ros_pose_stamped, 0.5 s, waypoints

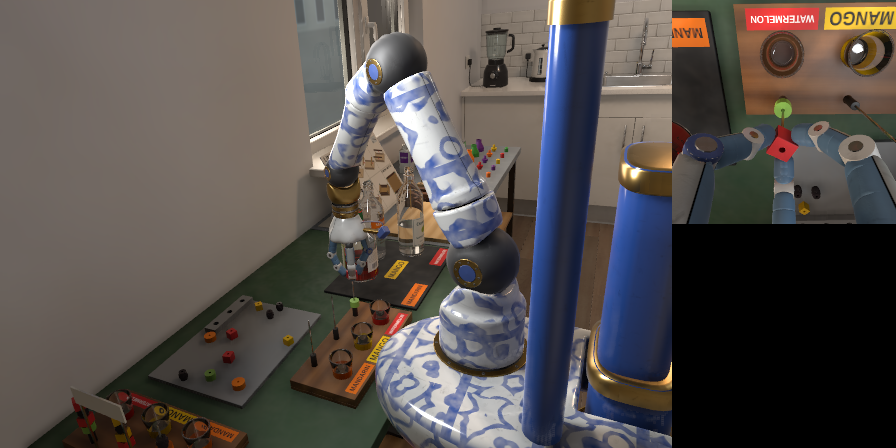R 403 -177 146, 0 -1 -100, 50 87 0, 19, tips 0 -17 146, 14 8 147, -17 10 146. Base. Camera -103 709 707, 48 -79 -39, -87 -48 -9
pose: {position: {x: 0.4033, y: -0.1767, z: 0.1461}, orientation: {x: 0.256, y: 0.967, z: -0.003, w: 0.001}}
gripper: {position: 0.0191}
thumb: {thumb_x: 0.0000, thumb_y: -0.0170, thumb_z: 0.1462}
index: {index_x: 0.0142, index_y: 0.0077, index_z: 0.1468}
middle: {middle_x: -0.0168, middle_y: 0.0097, middle_z: 0.1465}
base: {forward: 0.0000, left: 0.0000, turn_left: 0.000}

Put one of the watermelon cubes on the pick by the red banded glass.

pose: {position: {x: 0.4037, y: -0.1767, z: 0.0996}, orientation: {x: 0.257, y: 0.967, z: -0.003, w: 0.001}}
gripper: {position: 0.0043}
thumb: {thumb_x: 0.0000, thumb_y: -0.0132, thumb_z: 0.1446}
index: {index_x: 0.0073, index_y: 0.0055, index_z: 0.1438}
middle: {middle_x: -0.0096, middle_y: 0.0061, middle_z: 0.1435}
base: {forward: 0.0001, left: 0.0001, turn_left: 0.000}
